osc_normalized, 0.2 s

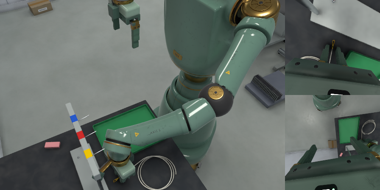R 411 14 342, 0 0 -100, 0 100 0, 110. L 614 285 14, 5 1 -100, 4 -100 -1, 22. Camera 732 603 813, -36 -55 -76, -83 55 0

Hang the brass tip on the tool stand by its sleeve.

[0.000, 0.000, 0.000, 0.000, 0.000, 0.000, -1.00, 0.005, -0.003, -0.006, 0.000, 0.000, 0.000, 0.59]
